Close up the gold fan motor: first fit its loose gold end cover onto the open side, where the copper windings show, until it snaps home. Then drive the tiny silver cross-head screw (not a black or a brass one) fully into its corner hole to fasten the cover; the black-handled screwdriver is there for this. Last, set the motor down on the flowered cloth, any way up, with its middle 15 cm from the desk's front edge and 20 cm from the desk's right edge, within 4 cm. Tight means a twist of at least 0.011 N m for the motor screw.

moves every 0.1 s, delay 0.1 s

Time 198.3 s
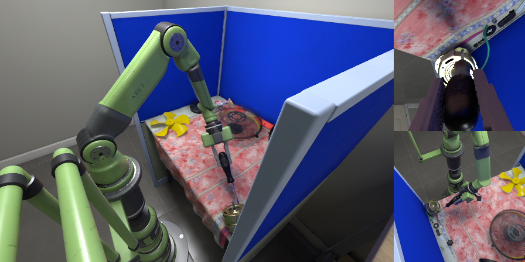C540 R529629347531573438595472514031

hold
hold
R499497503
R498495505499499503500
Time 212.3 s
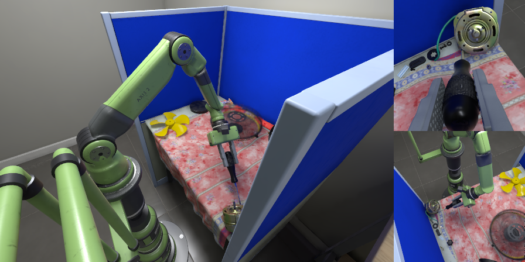C540 R534627345526564428404507472031

R497501500513540460500
R497501500513540460500
R497502500513539460500
R498502501513540460500
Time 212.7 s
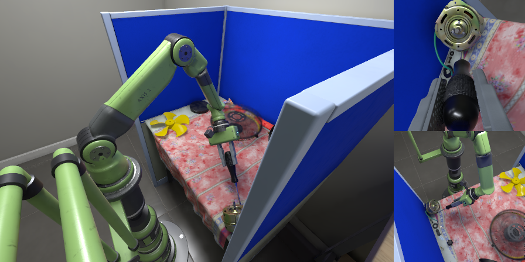C540 R533627345521564426422556526031

R498502501513540460500
R499502501514540459500
R499503501514539460500
R500503502513540460500
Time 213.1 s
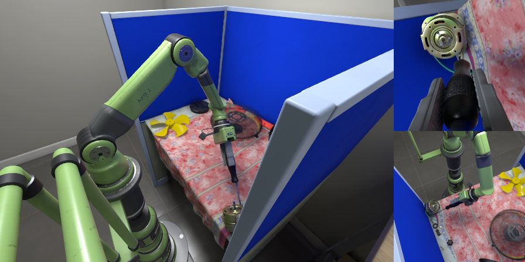C540 R532628345518567428485574565031

R500503502513540460500
R501502502513540460500
R501502501514540459500
R502502501514540460500
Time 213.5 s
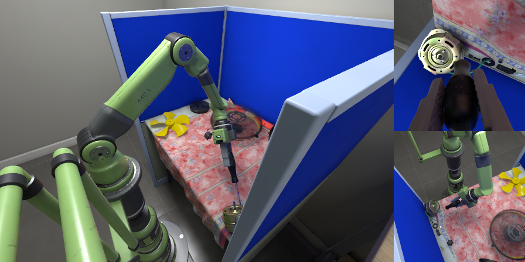C540 R532629346517570431557550565031

R502501501513540460500
R503501501513539460500
R503501501513539460500
R503500501513540460500
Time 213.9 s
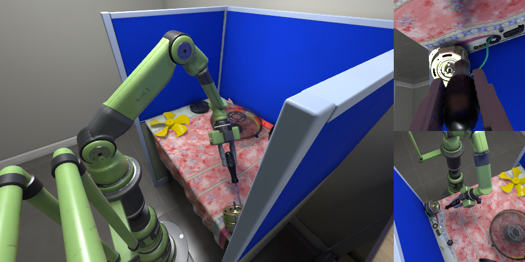C540 R533629346520572434596497527031

R502500500513538462500
R501500500509525474500
R500500500504511489500
hold
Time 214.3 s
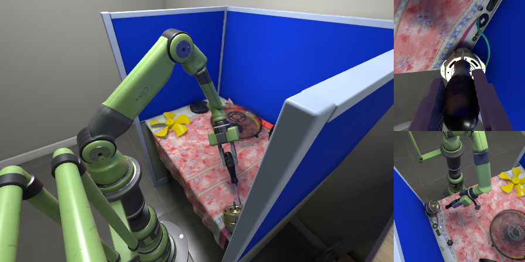C540 R534629347524572435588456484031

hold
hold
R499497503
R499495506500499503500
R501494507496490515500
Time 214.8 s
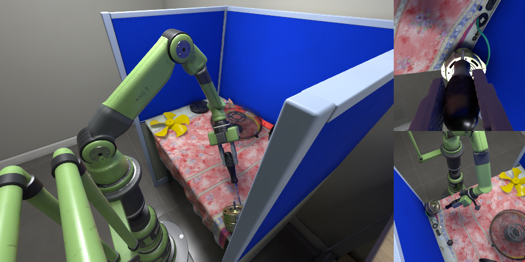C540 R534629347524572435588456483031

R504495506492479529500
R503496504489468538500
R500497502489463540500
R497497501490460540500
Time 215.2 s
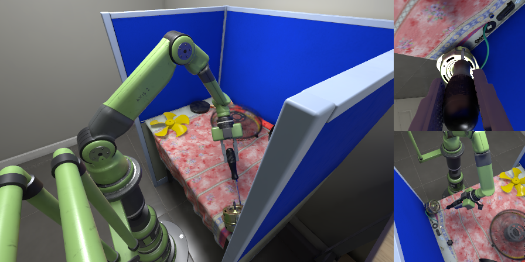C540 R535627349516573433599486508031

R497497501490461541500
R497497501490461540500
R498497500489460541500
R498497499490461540500
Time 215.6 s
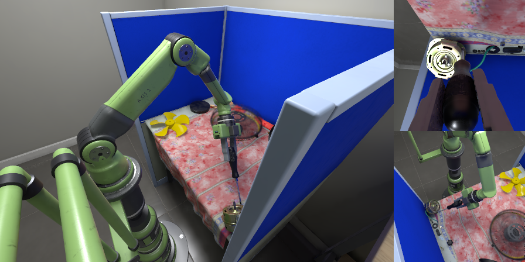C540 R534625350513571431574540555031

R499498498490461541500
R500498498490461541500
R501498498490461540500
R501497498490460541500
